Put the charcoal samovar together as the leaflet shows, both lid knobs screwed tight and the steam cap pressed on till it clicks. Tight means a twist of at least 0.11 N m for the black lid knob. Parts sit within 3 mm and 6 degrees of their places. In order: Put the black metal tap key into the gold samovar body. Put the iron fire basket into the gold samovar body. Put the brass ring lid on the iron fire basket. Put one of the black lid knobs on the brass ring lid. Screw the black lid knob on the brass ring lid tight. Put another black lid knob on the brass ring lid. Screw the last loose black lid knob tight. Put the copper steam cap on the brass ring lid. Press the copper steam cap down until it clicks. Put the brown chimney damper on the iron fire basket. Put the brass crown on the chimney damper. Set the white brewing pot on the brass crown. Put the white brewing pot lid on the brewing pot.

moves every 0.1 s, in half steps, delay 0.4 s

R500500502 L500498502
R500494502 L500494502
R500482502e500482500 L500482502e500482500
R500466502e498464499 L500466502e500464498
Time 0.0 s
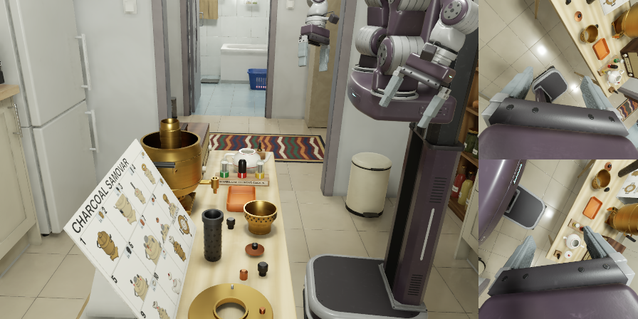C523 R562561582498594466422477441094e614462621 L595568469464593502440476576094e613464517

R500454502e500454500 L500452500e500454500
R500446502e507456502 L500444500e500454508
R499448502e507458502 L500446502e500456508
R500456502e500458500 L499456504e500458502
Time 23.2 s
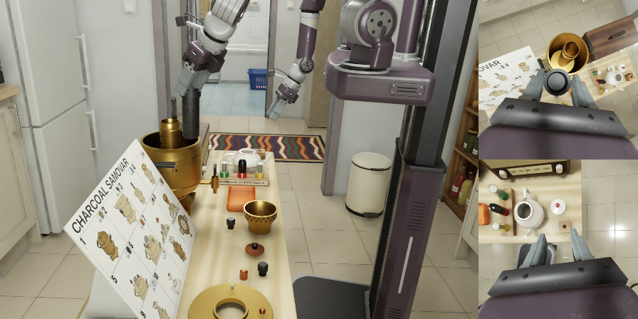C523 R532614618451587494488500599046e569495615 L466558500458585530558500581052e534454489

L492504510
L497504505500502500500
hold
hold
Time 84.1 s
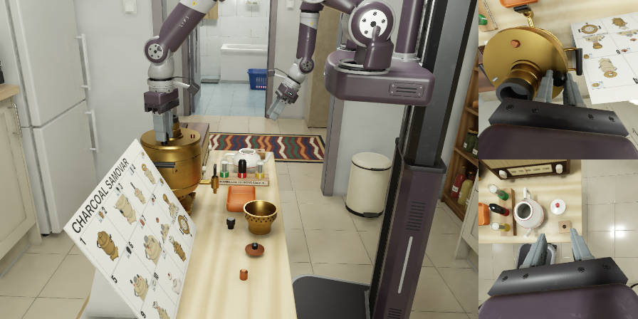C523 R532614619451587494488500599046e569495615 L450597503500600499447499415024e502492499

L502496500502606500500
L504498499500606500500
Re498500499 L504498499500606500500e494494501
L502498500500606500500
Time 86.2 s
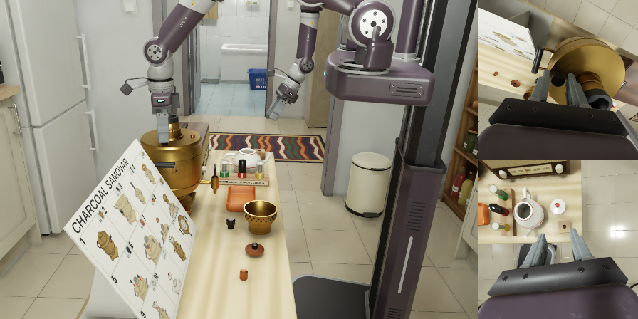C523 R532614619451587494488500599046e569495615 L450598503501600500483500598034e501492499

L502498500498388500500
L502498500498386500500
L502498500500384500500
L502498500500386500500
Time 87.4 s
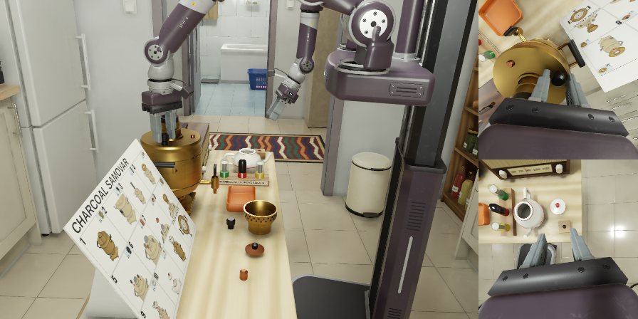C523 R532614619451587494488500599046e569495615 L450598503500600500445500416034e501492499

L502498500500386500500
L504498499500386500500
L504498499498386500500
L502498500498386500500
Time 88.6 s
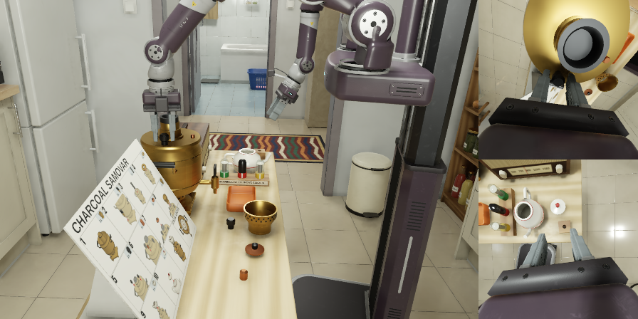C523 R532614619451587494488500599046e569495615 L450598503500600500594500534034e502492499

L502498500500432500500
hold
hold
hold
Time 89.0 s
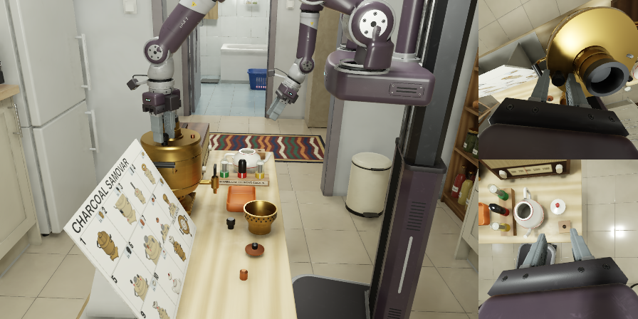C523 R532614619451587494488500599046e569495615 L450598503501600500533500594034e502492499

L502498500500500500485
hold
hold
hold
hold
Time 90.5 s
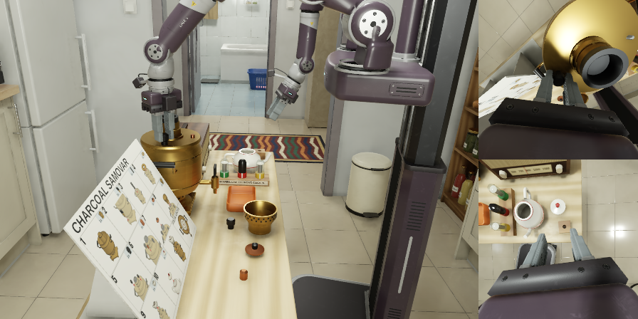C523 R532614619451587494488500599046e569495615 L450598503500600499585500553024e502492500

L504496499502592500500
L504496499500558500500
L506496499500522500500
hold
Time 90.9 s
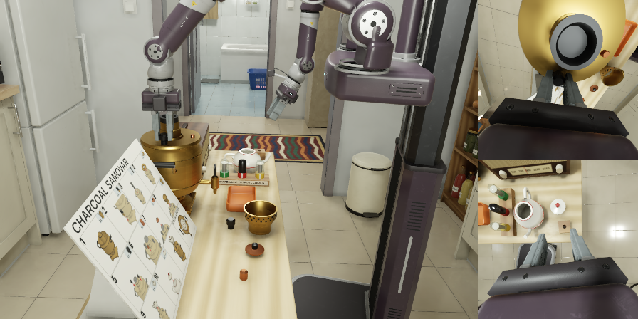C523 R532614619451587494488500599046e569495615 L450598503500600500599500484024e502492499

L506498501
hold
hold
hold
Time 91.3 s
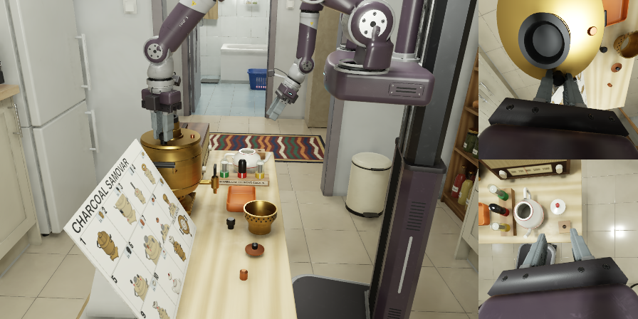C523 R532614619451587494488500599046e569495615 L450597503500600500587500452024e502492499

hold
L506498499500492498500
L508498498500486498500
L505500497500488500500
L501502498
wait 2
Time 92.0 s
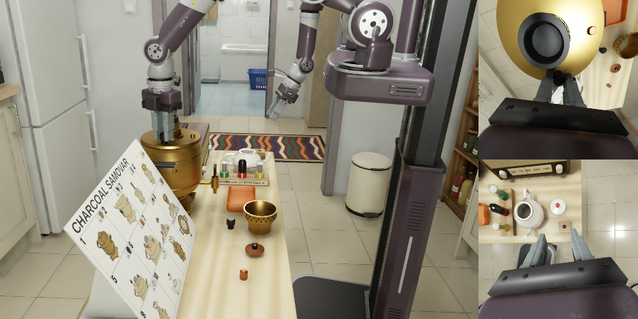C523 R532614619451587494488500599046e569495615 L450597503501600500590499456024e502492499

hold
hold
L502498500500500500510
hold
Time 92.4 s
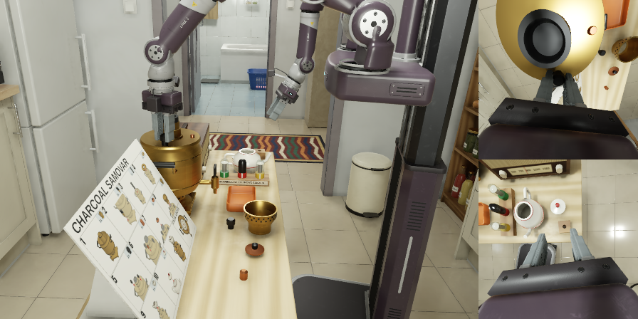C523 R532614619451587494488500599046e569495615 L450598502500600500590500457024e502492499

hold
hold
hold
hold
L502482500
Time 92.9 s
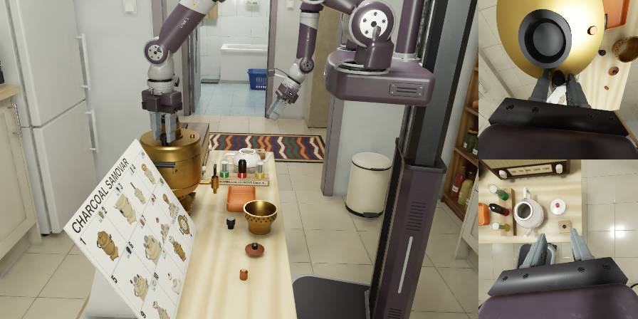C523 R532614619451587494488500599046e569495615 L450598502500600500590500457034e502492499

L504464499500498500512
L514442499500490500500
L524428496500480500500
L535438492500470500500
L542460488500464500500
L548496486500462498500
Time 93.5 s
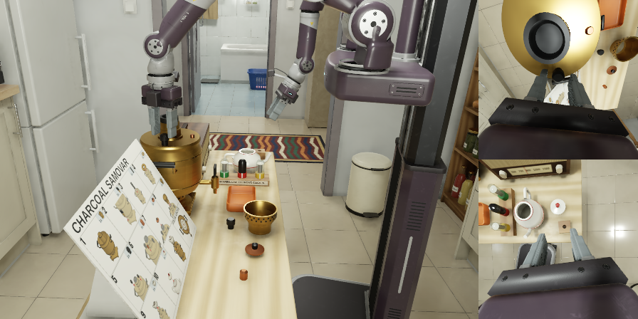C523 R532614619451587494488500599046e569495615 L451591502500600500592500460046e504487499

L552526485500460498500
L554544487500460500500
Re500498500 L554550487500462500500e495502495
L556550484500462500500
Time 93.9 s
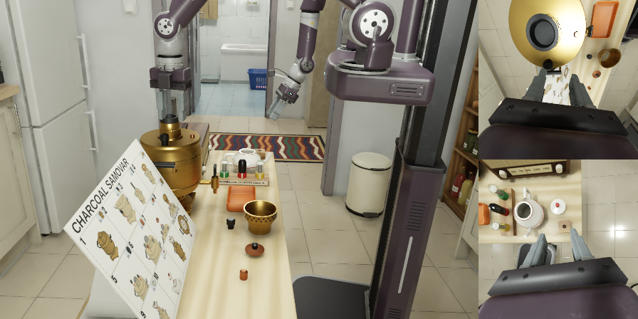C523 R532614619450587494488500599046e569495615 L459583500500600500599500483046e510477498

L556552484500462500500
L556552484498462500500
L556552486498462500500
L554550487500462500500
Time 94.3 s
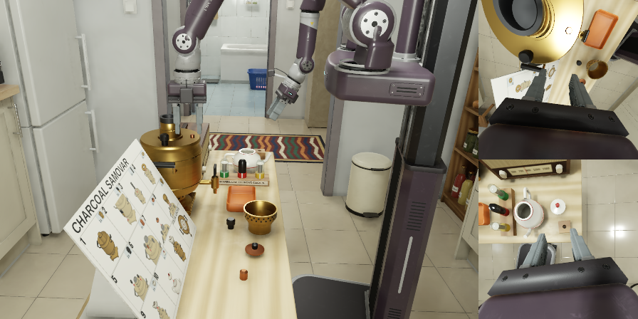C523 R532614619451587494488500599046e569495615 L472595497500600500599500516046e510477496

L554550485500462500500
L554552485500462500500
L552554485500462500500
L547556489500462500500
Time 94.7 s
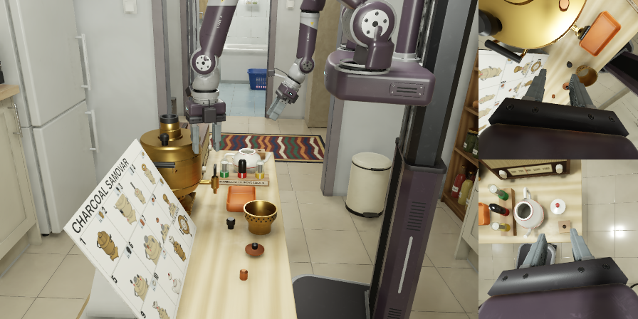C523 R532614619451587494488500599046e569495615 L482605494500600500592500540046e508482494

L541560490500462500500
L533564490498462500500
L527568492498462500500
L521570493499462502500
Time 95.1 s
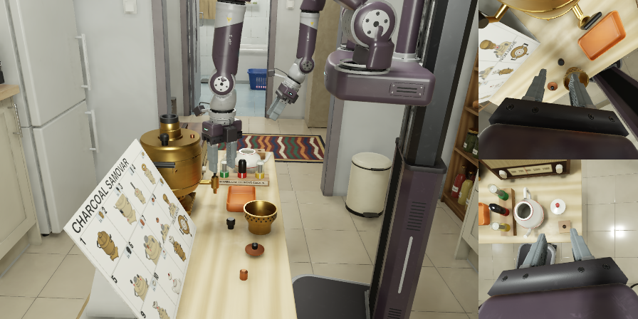C523 R532614619451587494488500599046e569495615 L493619491500600500575500567046e506490492

L517568496499464502500
L516558496500468500500
L510544498500476500500
L504528499500484502500
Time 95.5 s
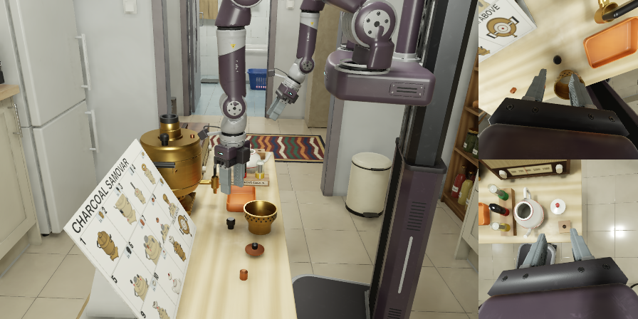C523 R532614619451587494488500599046e569495615 L498632490500600499556500583046e503504490

L502518500500490502500
L502508500
L502504500500496500500
Le546506503
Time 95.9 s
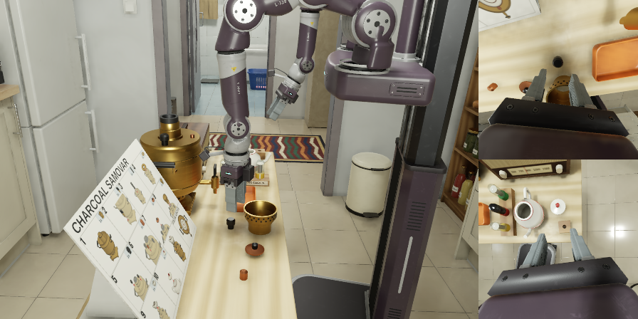C523 R532614619451587494488500599046e569495615 L500642489500600500539500592046e502514490

Le546504501
Le546504503
Le548504501
Le548504501
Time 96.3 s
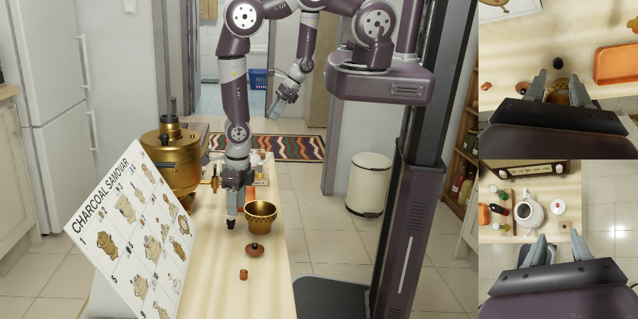C523 R532614619451587494488500599046e569495615 L500644489500600500536500593046e502516489

Le548504501
Le546504503
L500498502
Le546504503
Le546504501
Le548504501
Le548504501
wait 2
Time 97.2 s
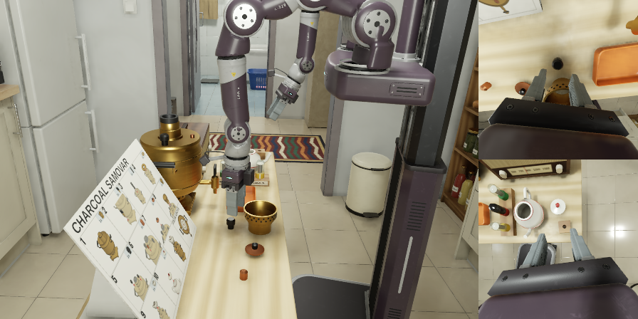C523 R532614619451587494488500599046e569495615 L500644489500600500536500593046e502515490

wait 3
L496506499
L492514500
L488528501
L486536501500502502500
L492536502
L496530501
L498522500
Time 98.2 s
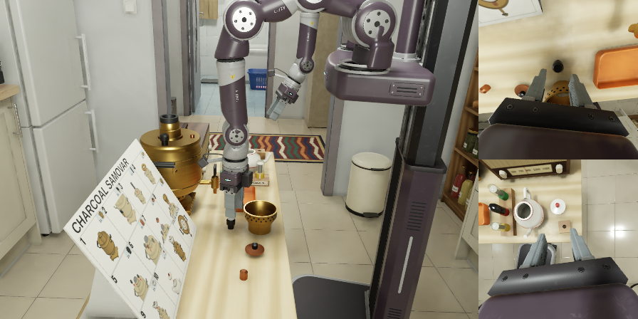C523 R532614619451587494488500599046e569495615 L498647489500600500536500593046e502519490

L502512500
L502504500
hold
hold
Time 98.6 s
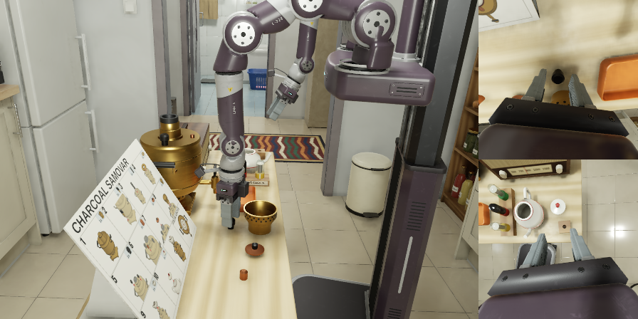C523 R532614619451587494488500599046e569495615 L497654490500600500537500593046e502526490

L502498500500500500473
hold
hold
hold
hold
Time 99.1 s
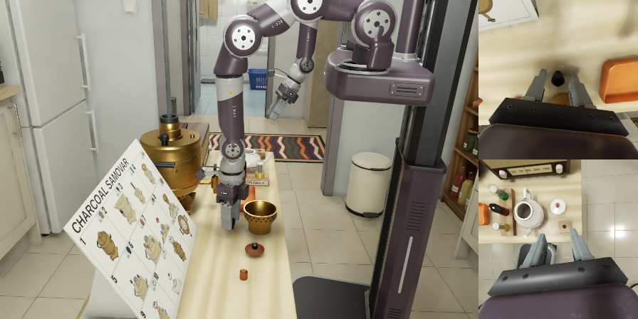C523 R532614619451587494488500599046e569495615 L497655490500600500537500593044e502527490

hold
hold
Le486500501
hold
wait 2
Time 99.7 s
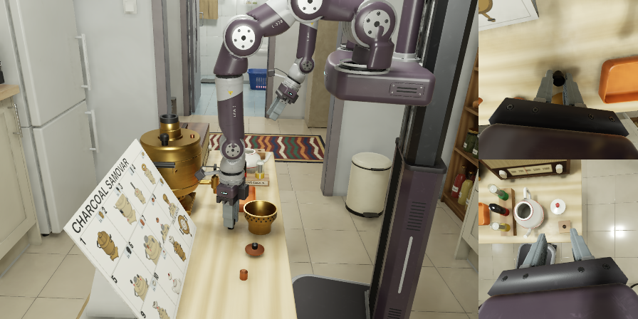C523 R532614619451587494488500599046e569495615 L497655490500600500537500593024e502527490

L500498500
hold
hold
L502484500
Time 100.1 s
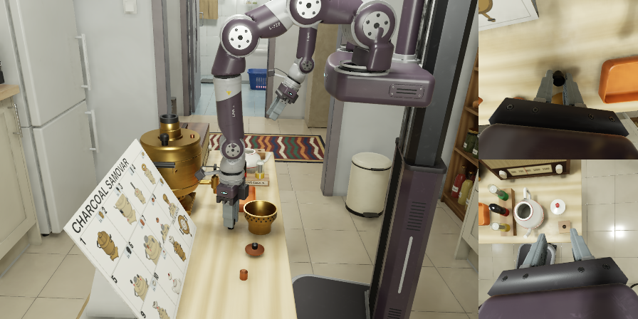C523 R532614619451587494488500599046e569495615 L497655490500600500537500593024e500527490

L502466500
L504442499e461444499
L506420499
L514394499
L512390499
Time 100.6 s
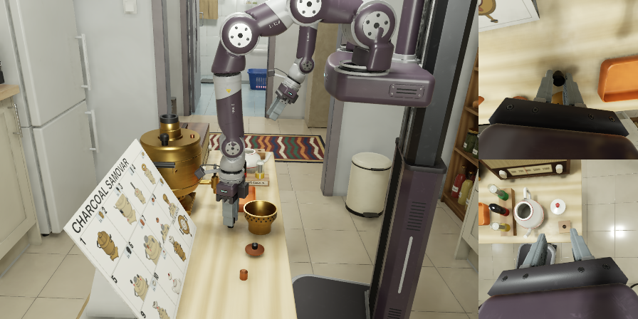C523 R532614619451587494488500599046e569495615 L497651490500600500537500593024e500523490

L503390503500504498500
L498392509500506498500
L493414512500508498500
L491440513500508498500
